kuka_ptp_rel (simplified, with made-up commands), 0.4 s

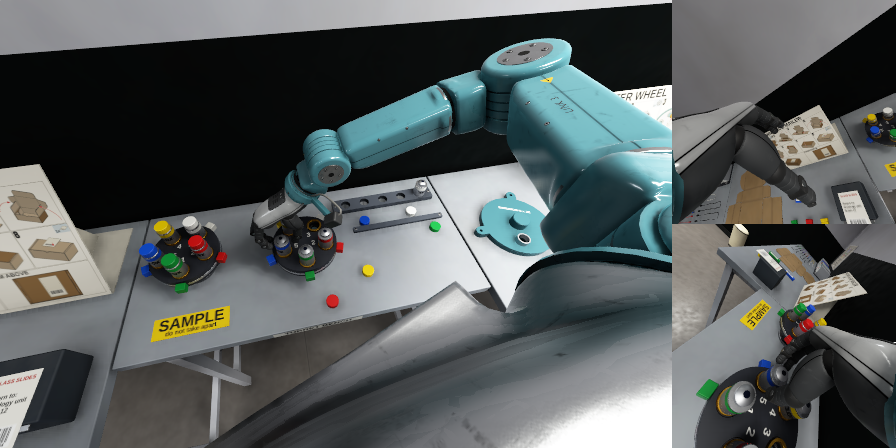R joints 89 44 -109 112 73 -35 8, 421 -96 122, 0 -1 -100, 41 91 -1, 38, tips 15 20 124, 24 74 125, 6 73 125. L joints 108 58 -49 97 80 -112 33, 446 351 529, 0 0 -100, -100 0 0, 96, tips 15 12 123, 21 -106 124, 4 -106 125. Torso joints 393. Base. Head -31 54. Camera 104 -38 590, 51 -31 -81, -52 -85 0

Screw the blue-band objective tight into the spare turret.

R: PTP_REL {A1 -3.03, A2 -4.85, A3 5.95, A4 -13.95, A5 35.21, A6 -12.89, A7 -56.63}
R: GRIP(38.5)
L: PTP_REL {A1 0.10, A2 -0.05, A3 0.00, A4 -0.07, A5 0.01, A6 -0.07, A7 -0.02}
